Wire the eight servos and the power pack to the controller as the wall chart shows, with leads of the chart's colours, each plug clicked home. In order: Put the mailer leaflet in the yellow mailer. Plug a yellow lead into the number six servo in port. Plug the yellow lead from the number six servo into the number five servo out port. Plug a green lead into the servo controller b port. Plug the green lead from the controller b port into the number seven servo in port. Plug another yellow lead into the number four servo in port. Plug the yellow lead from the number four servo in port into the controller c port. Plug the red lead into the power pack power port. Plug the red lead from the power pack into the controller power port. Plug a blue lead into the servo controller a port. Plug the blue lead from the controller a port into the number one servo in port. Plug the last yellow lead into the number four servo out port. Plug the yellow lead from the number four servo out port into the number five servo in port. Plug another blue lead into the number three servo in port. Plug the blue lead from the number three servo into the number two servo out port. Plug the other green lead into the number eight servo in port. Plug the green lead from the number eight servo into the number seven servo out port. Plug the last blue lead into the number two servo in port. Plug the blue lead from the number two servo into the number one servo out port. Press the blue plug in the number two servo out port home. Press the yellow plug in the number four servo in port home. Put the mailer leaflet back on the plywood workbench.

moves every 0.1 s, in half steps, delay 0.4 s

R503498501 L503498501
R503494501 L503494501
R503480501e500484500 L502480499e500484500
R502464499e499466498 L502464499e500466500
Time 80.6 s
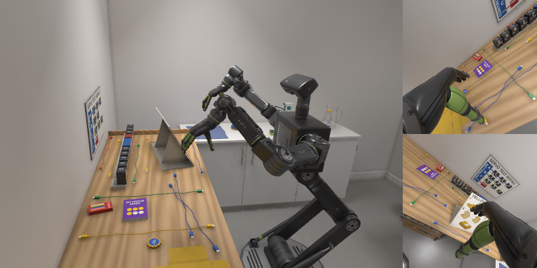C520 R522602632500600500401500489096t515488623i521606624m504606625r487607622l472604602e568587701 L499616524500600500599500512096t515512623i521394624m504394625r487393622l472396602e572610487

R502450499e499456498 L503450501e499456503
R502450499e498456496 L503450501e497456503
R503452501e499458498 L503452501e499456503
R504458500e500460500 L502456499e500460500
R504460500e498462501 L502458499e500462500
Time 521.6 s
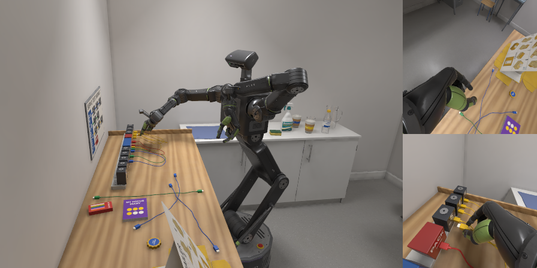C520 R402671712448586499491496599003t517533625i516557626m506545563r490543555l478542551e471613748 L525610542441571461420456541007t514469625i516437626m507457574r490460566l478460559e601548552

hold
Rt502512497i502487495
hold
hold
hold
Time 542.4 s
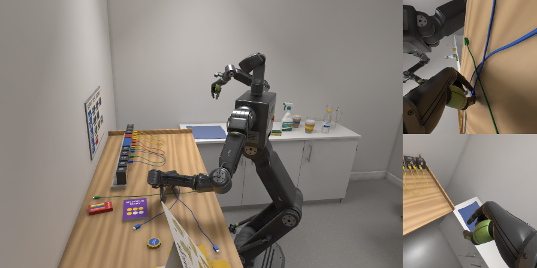C520 R528609740492600498439497580007t515531625i515563625m507544574r490540566l479539559e611594749 L466690573476567570407505464003t514467625i516440626m507457574r490460566l478461559e523648515

Li502511496m500500497r500500497
Lm500500497r500500497l500500498
Lm500500497l500500498
Lm500500497r500500497l500499498
Lm500500497r500500497l501499498
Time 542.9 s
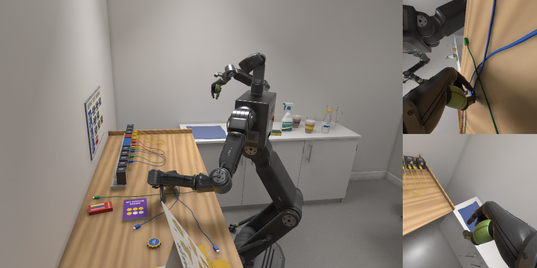C520 R528609740492600498439497580007t515531625i515563625m507544574r490540566l479539559e611594749 L466690573476567570407505464002t515466624i516442626m507456571r490460563l479460557e523648515

L501488497
L501474497m500500497r500499497l500499498
L499456498498500501500e497478484
L495444503498496501500m500500497l500499498e496474482
L485444509496488502500
L473456519495480504500m500499498r499499499l500500499
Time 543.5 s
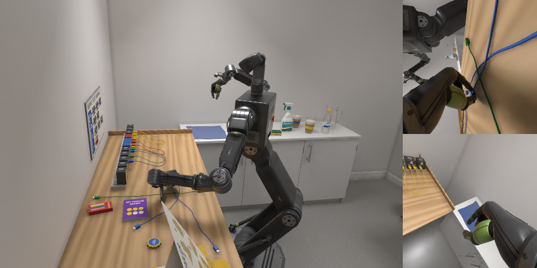C520 R528609740492600498439497580007t515531625i515563625m507544574r490540566l479539559e611594749 L466687573476567570407504464002t515466624i516442625m507456566r490460559l479459553e523647514

L462472528494474505500
L455486536492468506500
L451492538492464506500r500499499
L452492535494464505500t502486496i502514495
L456490534494464505500t502484495i503516494
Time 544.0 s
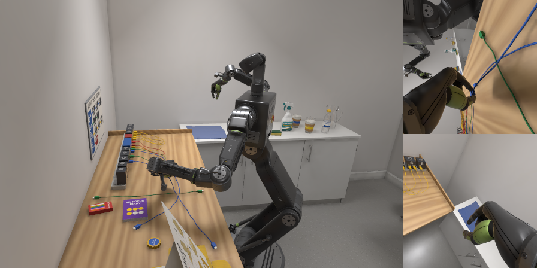C520 R528609740492600498439497580007t515531625i515563625m507544574r490540566l479539559e611594749 L461676576467569564411501454002t515465624i516442625m507455563r490458557l478458551e522643511

L457490531495462504500t502481493i503518492r500499500
L458490528497462503500t503479492i504521491
L459490526499464503500t503477491i504523490
L460488523502464504500t503475490i503524489
L460488519502462504500t504476490
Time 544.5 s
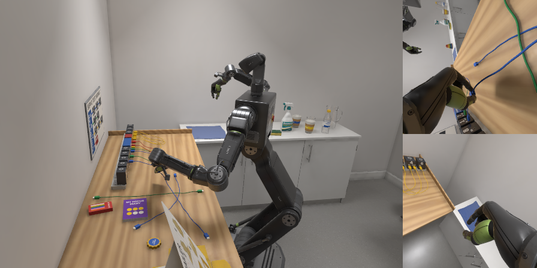C520 R527609740492600498439497580007t515531625i515563625m507544574r490540566l479539559e611594749 L447674585446571545431493428002t515465624i516442625m507455563r490457556l478458551e520645514

L461488516502462504500
L462488513503464503500
L464486512506464504500
L465486510508464503500
L466490507508466503500t506477491
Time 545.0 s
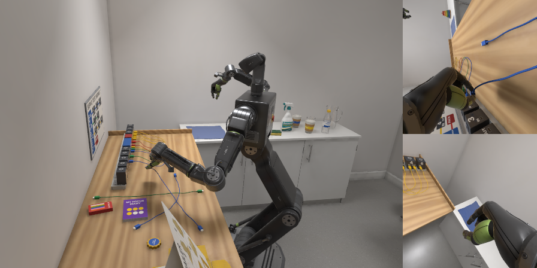C520 R527609740492600498439497580007t515531625i515563625m507544574r490540566l479539559e611594749 L434671590432570521463492408001t514464624i518442625m507455563r490457556l478458551e516648519

L468498506505468502500t506479492i501522490
L470510503505472502500t507476490i502524488
L474520501503480503500t506479492i501521491
L482526499501488502500t506477491i500523489
L488520499t505484494i502515494
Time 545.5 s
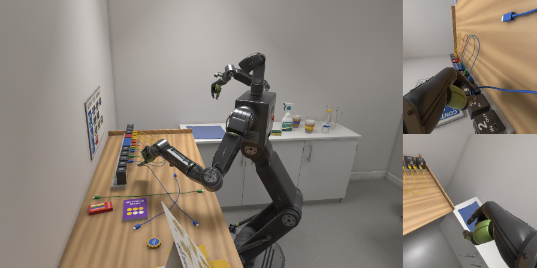C520 R527609740492600498439497580007t515531625i515563625m507544574r490540566l479539559e611594749 L424669592427568502494497400001t514464624i519442625m507455563r490457556l478458551e514653525

L497512497t502489497i502510497
L501502497500500500500t501489497
hold
Lt500489496
hold
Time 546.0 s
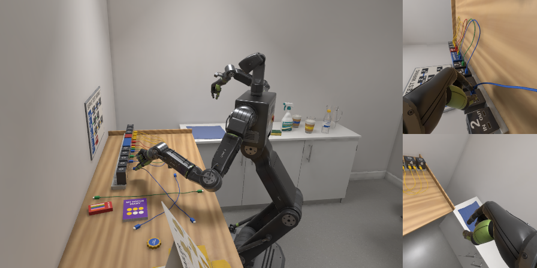C520 R527609740492600498439497580007t515531625i515563625m507544574r490540566l479539559e611594749 L419674592426567496504499400002t518465624i516442625m507455563r490457556l478458551e514656530

hold
hold
hold
hold
L500500500t499490497i501512496
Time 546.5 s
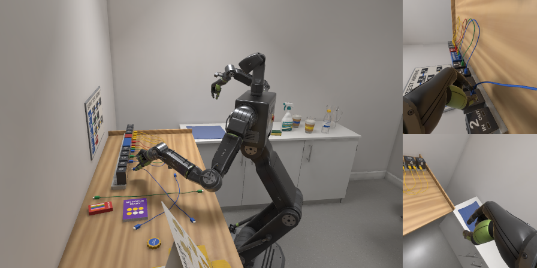C520 R527609740492600498439497580007t515531625i515563625m507544574r490540566l479539559e611594749 L419674592426568496504499400002t517465624i516441626m507455563r490457556l478458551e514657530

L499504498498502501500
L498510496496506502500
L497514495495510503500
L497516493495510503500
L495514494496508502500
L493510494496506502500
L491504495
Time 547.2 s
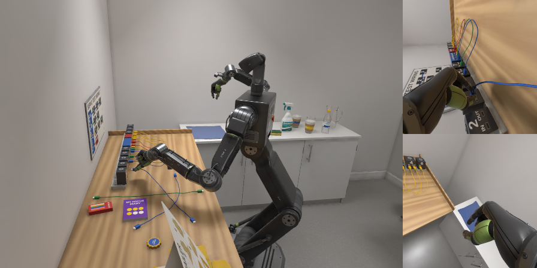C520 R527609740492600498439497580007t515531625i515563625m507544574r490540566l479539559e611594749 L419676592426567496502497400002t516465624i516441626m507455563r490457556l478458551e514656529

L490502498498502501500
L490500498500502500500
hold
L497496499
L499498498
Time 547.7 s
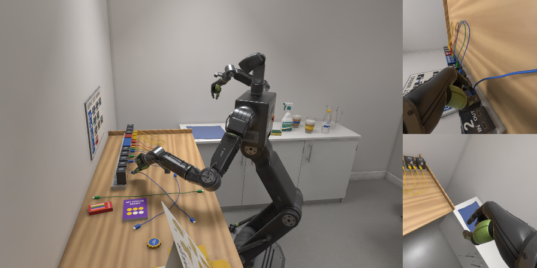C520 R527609740492600498439497580007t515531625i515563625m507544574r490540566l479539559e611594749 L416679591425566499496493400002t516465624i516441626m507455563r490457556l478458551e512655529

hold
hold
hold
hold
hold
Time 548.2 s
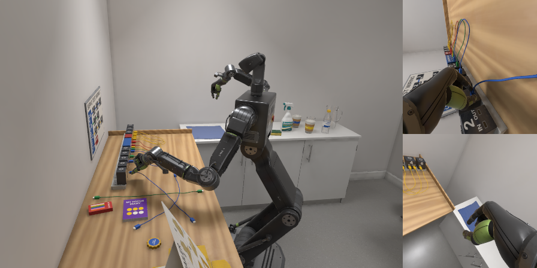C520 R527609740492600498439497580007t515531625i515563625m507544574r490540566l479539559e611594749 L415679591425566499495493400002t516465624i516441626m507455563r490457556l478458551e511654529

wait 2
L499498498t499490497i502512496
L497498497
L495498498
L492498497
L491498495
L489498494t501488496i503513495
L486500493t501486495i503516494
L485500492t501483494i503518493
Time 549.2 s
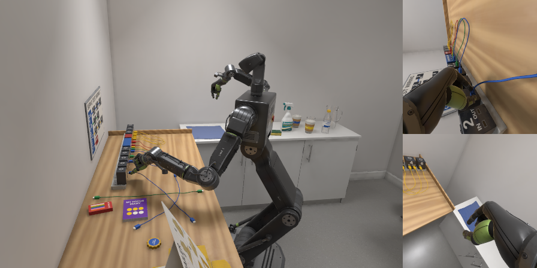C520 R527609740492600498439497580007t515531625i515563625m507544574r490540566l479539559e611594749 L414680590425566499495493400002t514465624i516441625m507455563r490457556l478458551e511654530

L483500492t500481493i502520491
L483498492t500479492i503523490
Lt500477491i504525489
hold
hold
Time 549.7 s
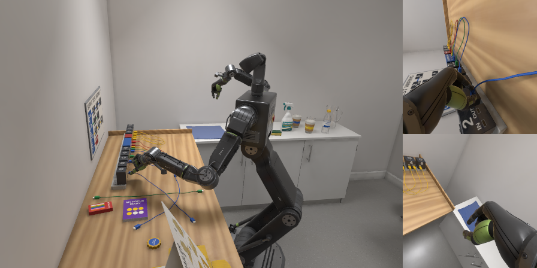C520 R528609740492600498439497580007t515531625i515563625m507544574r490540566l479539559e611594749 L413680590425566500495493400001t516465624i517442625m507455563r490457556l478458551e510654530

L491498495t500476490
L494498496
L501498497
L509496500
L517492503
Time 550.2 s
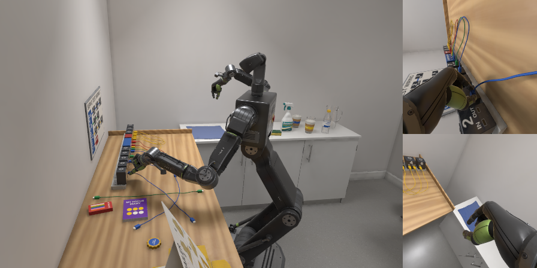C520 R528609740492600498439497580007t515531625i515563625m507544574r490540566l479539559e611594749 L413680590425566500494493400001t516465624i517442625m507455563r490457556l478458551e509654530

L524488504
L527484505
L521482502t503479492i503521491
L512488501t505487496i502513495
L504494500t506490497i500510496
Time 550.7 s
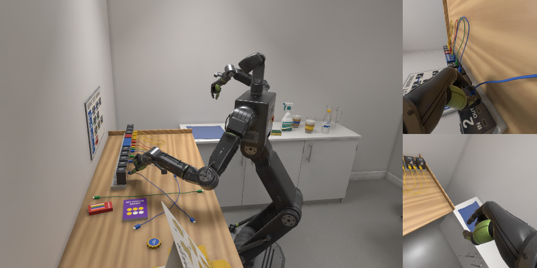C520 R527610740492600498439497580007t515531625i515563625m507544574r490540566l479539559e611594749 L414679590425566499495493400002t514466624i516443625m507455563r490457556l478458551e511654529

L502496499i497510496
hold
hold
hold
hold
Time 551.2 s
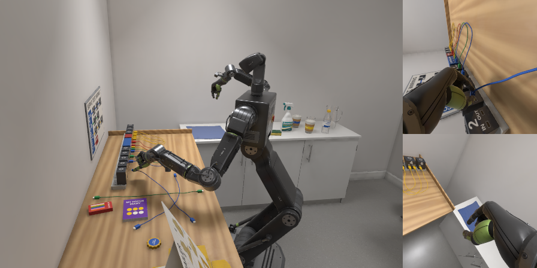C520 R528609740492600498439497580007t515531625i515563625m507544574r490540566l479539559e611594749 L418677591425566499495493400002t513465624i518442625m507455563r490457556l478458551e512654527

hold
hold
L502500499500498500500
L502504499502496499500
L502508499504494498500
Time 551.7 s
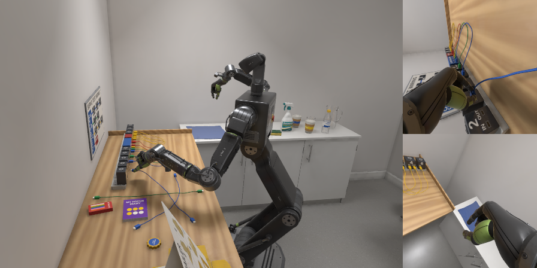C520 R527609740492600498439497580007t515531625i515563625m507544574r490540566l479539559e611594749 L418676591425566499495493400002t515466624i516442625m507455563r490457556l478458551e512654527

L500512500504492498500
L496510500501492497500
L493508499501494497500
L490502498
L492500497
L494498496
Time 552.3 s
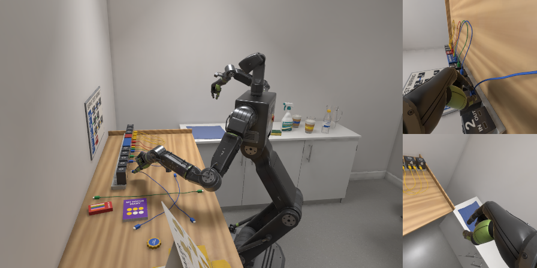C520 R527609740492600498439497580007t515531625i515563625m507544574r490540566l479539559e611594749 L418679591426567497500495400002t515466624i516442625m507455563r490457556l478458551e513655529

L497498497t500489497
hold
hold
hold
hold
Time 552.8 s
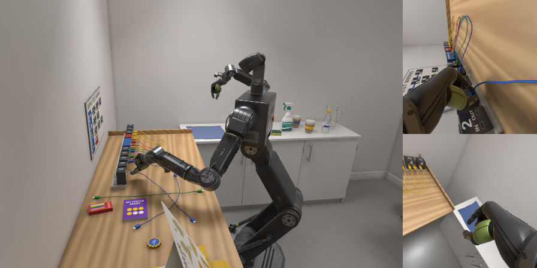C520 R527609740492600498439497580007t515531625i515563625m507544574r490540566l479539559e611594749 L416680591427568495502495400002t515466624i516442625m507455563r490457556l478458551e512655530

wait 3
L499498498
L497498499
L495498498
L493498499
L492500497
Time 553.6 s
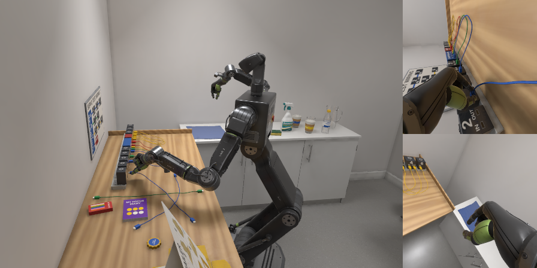C520 R527609740492600498439497580007t515531625i515563625m507544574r490540566l479539559e611594749 L415680591426568495502495400002t514466624i516442625m507455563r490457556l478458551e512655530

L491500495
L489498494t502487496i502512496
L489498494t502484495i503515495
L486498493t502482494i503517493
L483500492t501480493i503519492
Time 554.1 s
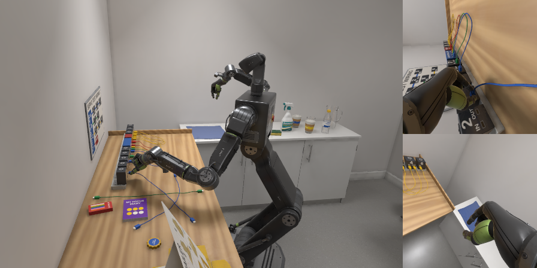C520 R528609740492600498439497580007t515531625i515563625m507544574r490540566l479539559e611594749 L413680590427568495502495400002t515466624i516442625m507455563r490457556l478458551e511655531

Lt501478491i503522490
Lt501475490i504523489
hold
hold
L485498496501494502500
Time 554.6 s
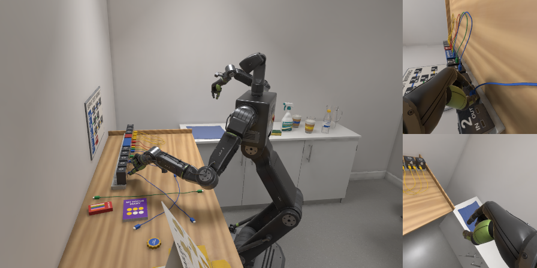C520 R528609740492600498439497580007t515531625i515563625m507544574r490540566l479539559e611594749 L412680590427568496501495400002t516466624i516443625m507455563r490457556l478458551e510655531

L481496498501490502500
L477494498499492503500
L476496496
L480500496498500501500
L484500494501502502500
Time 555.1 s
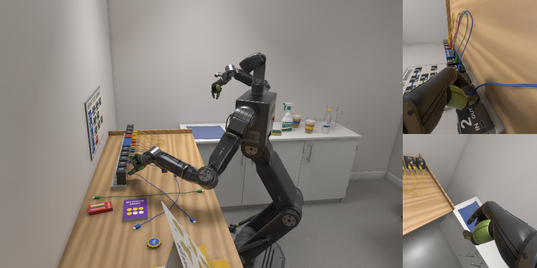C520 R528609740492600498439497580007t515531625i515563625m507544574r490540566l479539559e611594749 L412680590427568495503496400002t517466624i517443625m507455563r490457556l478458551e510655532

L493500494501504502500
L503500497t497476490
L508500498498502501500
L511500499500504500500
hold
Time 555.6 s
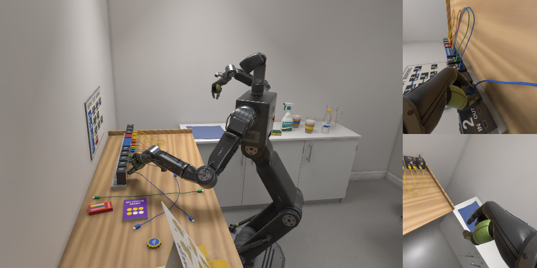C520 R528609740492600498439497580007t515531625i515563625m507544574r490540566l479539559e611594749 L411679591427568494504496400001t518465624i517442625m507455563r490457556l478458551e509655533

hold
L502498499
L497498499
L497498499
hold
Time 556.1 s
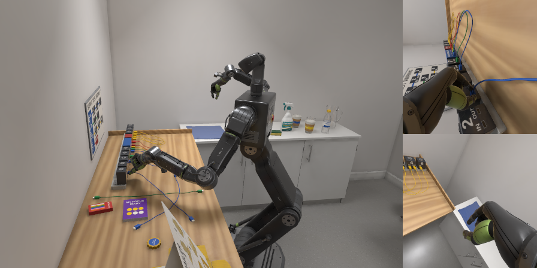C520 R527609740492600498439497580007t515531625i515563625m507544574r490540566l479539559e611594749 L412680591426567495502495400001t515465624i516442625m507455563r490457556l478458551e509655532

hold
Lt501482493i503519492
Lt500494498i501506498
Lt500501500i500499500
Lt499503500i499497500
hold
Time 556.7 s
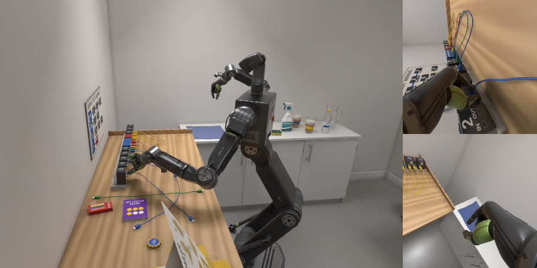C520 R528609740492600498439497580007t515531625i515563625m507544574r490540566l479539559e611594749 L412680591427568496502495400002t516466624i517441625m507455563r490457556l478458551e509655532

Li500499500
hold
L504492498t500501500m500500502r500500503l500501501
L506484499i499499500m500501507r500500504l501502505
L513470499m500500505r500501504
L517458499m500503505r500504505l500501503
L522450494500496500500m499502504r500503504l500500502e506496489
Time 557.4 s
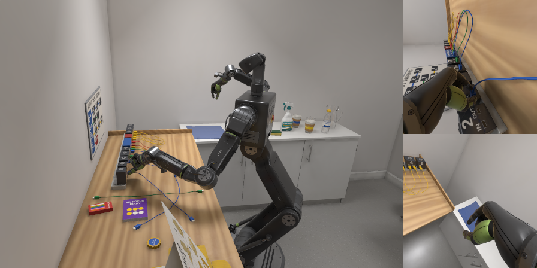C520 R527609740492600498439497580007t515531625i515563625m507544574r490540566l479539559e611594749 L411680591427568496502495400006t515468624i516439625m507455563r490457556l478458551e509654532

L526450486500490500500t500504500i500496500m499501504r500501504
L529464471498482501500r500500502l500500502
L527478459497474499500i500496500m500499502r500500502
L526496446497468499500m500499502l500500502
L525508440497464499500
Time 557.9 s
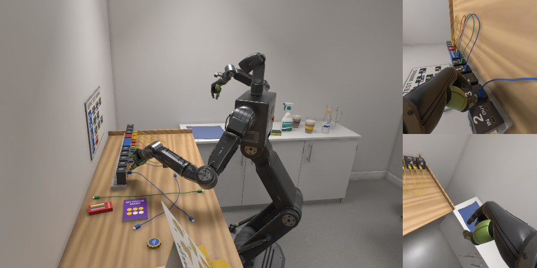C520 R527609740492600498439497579007t515531625i515563625m507544574r490540566l479539559e611594749 L414672590426568495503495400006t515469624i515438625m507458570r490460563l478461556e509653529

L528512436497462499500
L530510436497460499500l501500501
L534512436497462499500
L537512437497462499500e547526507
L538510438498462501500e547528511
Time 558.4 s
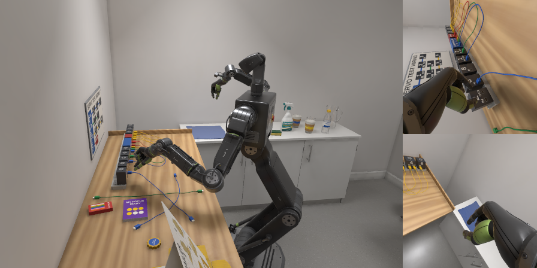C520 R527609740492600498439497580007t515531625i515563625m507544574r490540566l479539559e611594749 L422668578430568476527493404013t515473624i516433625m506457574r490460565l478461558e517655525

L539510438498462501500e545524512
L542510439498462501500
L545508440498462501500
L544508442498462501500
L543508445498462501500
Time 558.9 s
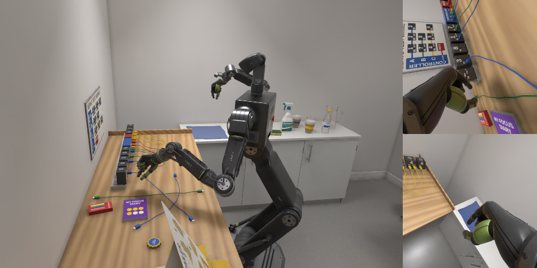C520 R528609740492600498439497580007t515531625i515563625m507544574r490540566l479539559e611594749 L431671561443567453559492419013t515473624i515433625m506456574r490460566l479461559e530661525

L542506448500462500500
L540504448500462500500
L541502450499460503500
L542502452499462503500
L543502454498462501500
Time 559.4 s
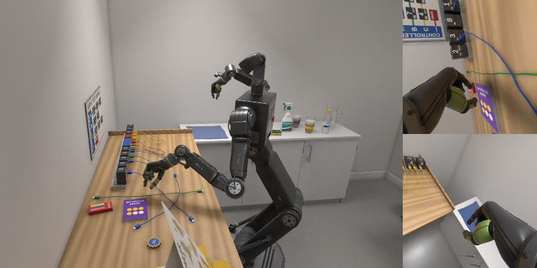C520 R528609740492600498439497580007t515531625i515563625m507544574r490540566l479539559e611594749 L444674543465567434585493447013t515473624i515433625m506456574r490460566l479461559e544666530

L543502456498462501500
L545502455499462503500
L546502457499462503500
L547500458499462503500
L550500459497462503500
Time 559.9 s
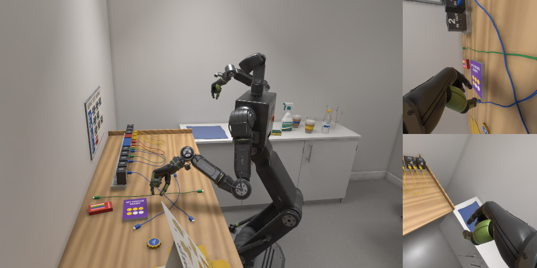C520 R528609740492600498439497580007t515531625i515563625m507544574r490540566l479539559e611594749 L457674529489566426598495480013t515473624i515433625m506456574r490460566l479461559e550670536

L552500460497462503500
L555498461497462503500
L557496465497462503500
L558496469498464505500
L555494470497468503500
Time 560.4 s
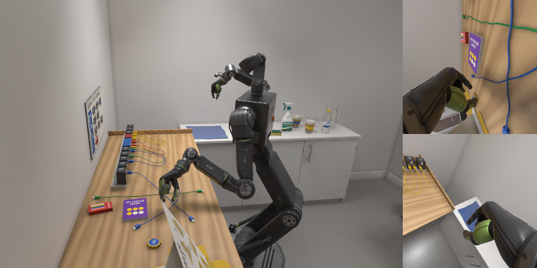C520 R528609740492600498439497580007t515531625i515563625m507544574r490540566l479539559e611594749 L469675519510566425599498511013t515473624i515433625m506456574r490460566l479461559e554672540

L547496474497472503500
L534498482498478501500e506500504
L519498489498486501500
hold
L501500497
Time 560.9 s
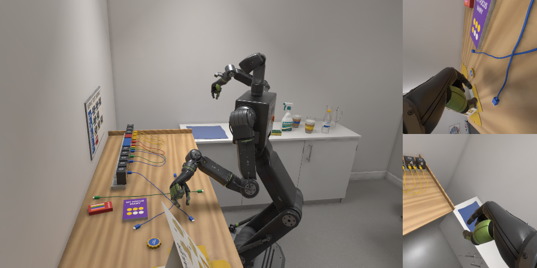C520 R528609740492600498439497580007t515531625i515563625m507544574r490540566l479539559e611594749 L485674510531566431590502543013t515473624i515433625m506456574r490460566l479461559e560673545

hold
hold
hold
hold
hold
hold
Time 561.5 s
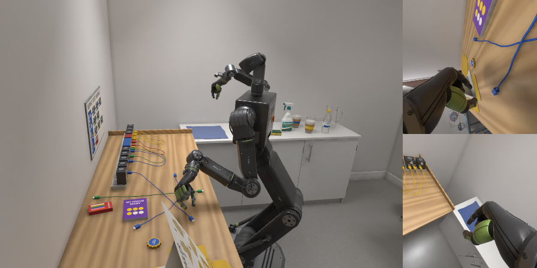C520 R528609740492600498439497580007t515531625i515563625m507544574r490540566l479539559e611594749 L490674508538565434585504553013t515473624i515433625m506456574r490460566l479461559e561673546

hold
L497500499
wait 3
L494502507498498501500
L490508516
L495520522
L504530522
L509538514
L505536502503500501500
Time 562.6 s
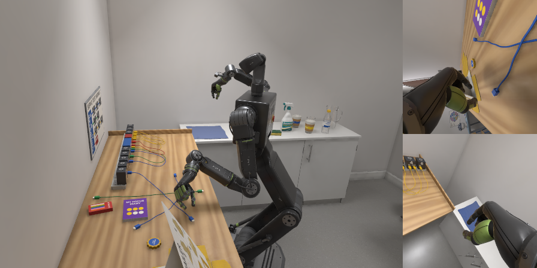C520 R528609740492600498439497580007t515531625i515563625m507544574r490540566l479539559e611594749 L489674509538565434584505554013t515473624i515433625m506456574r490460566l479461559e560674547

L503524497
hold
hold
hold
hold
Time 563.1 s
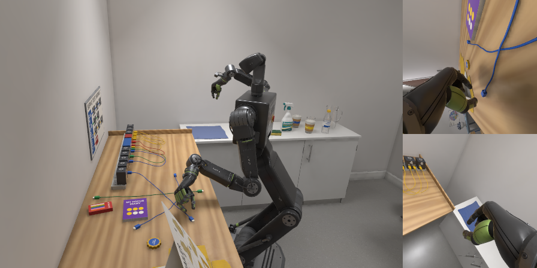C520 R528609740492600498439497580007t515531625i515563625m507544574r490540566l479539559e611594749 L490682513538565435584505554013t515473624i515433625m506456574r490460566l479461559e564674551

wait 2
L499502498e502496486
L500506496e505492478
L503510492e507492477
L505516491e510492480
L506520493e510492480
L504522494e509490482
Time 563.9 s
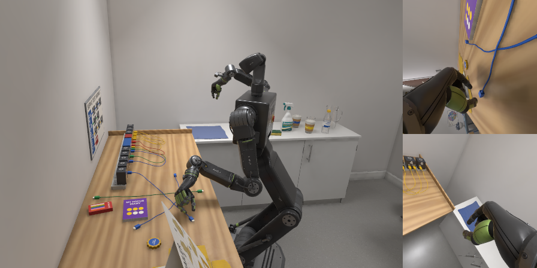C520 R528609740492600498439497580007t515531625i515563625m507544574r490540566l479539559e611594749 L490683512538566435584505554013t515473624i515433625m506456574r490460566l479461559e565673548

L501518497e505492482
L499514498e501492484
L499512498500498500500e500496491
hold
L500502500500500500500
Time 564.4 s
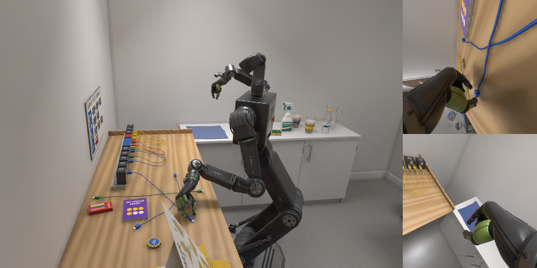C520 R528609740492600498439497580007t515531625i515563625m507544574r490540566l479539559e611594749 L491688511538566435584504554013t515473624i515433625m506456574r490460566l479461559e567672544

hold
Lt501496500i500504500
hold
Lt501496500i500504500
Lt501496500i500505500
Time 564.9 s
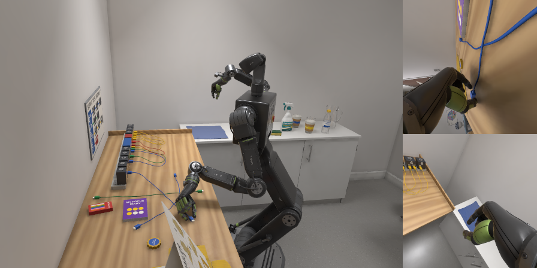C520 R528609740492600498439497580007t515531625i515563625m507544574r490540566l479539559e611594749 L491690511539565435584505554013t514473624i515433625m506456574r490460566l479461559e567671542

hold
Lt500496500i500505500
Lt500496500i500505500
Lt501500500i500502500
Lt501493498i501508497m500500499
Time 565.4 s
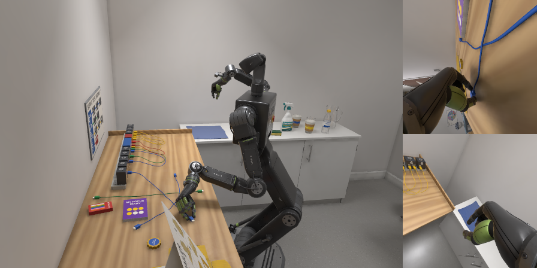C520 R528609740492600498439497580007t515531625i515563625m507544574r490540566l479539559e611594749 L492690511539565435584505554005t515468624i516439625m506456574r490460566l479461559e567671542

Lt502485494i503516493m500500497r500500497l500500497
Lt503477491i504521490
Li504520491m500500497r500500497
Lt503481493i503517493m500500497r500500497l501499498
Lt502489497i501509497m500500497l501499498
